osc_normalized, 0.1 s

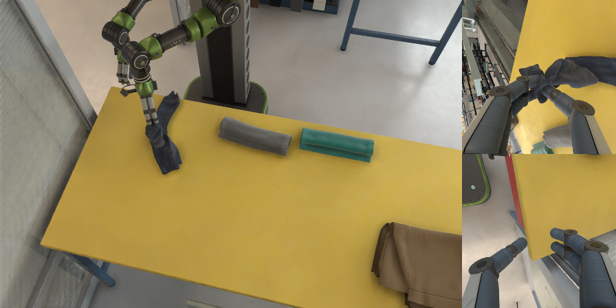R 321 -289 871, 41 0 -91, 91 0 41, 34, tips 0 -26 145, 12 25 146, -12 25 147. L 584 -61 1029, 68 34 -66, -59 -29 -76, 0, tips 0 10 145, 12 -5 147, -12 -5 147. Base. Camera 1323 444 2328, -45 -14 -88, -24 97 -3

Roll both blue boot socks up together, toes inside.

[0.000, 0.000, 0.000, 0.000, 0.000, 0.000, 0.46, 0.000, 0.000, 0.000, 0.000, 0.000, 0.000, 0.000, 0.000, 0.000, -0.042, -0.024, -0.037, -0.008, 0.016, -0.025, 1.00, 0.000, 0.000, 0.000, 0.000, 0.000, 0.000, 0.000, 0.000, 0.000, 0.000, 0.000, 0.000]
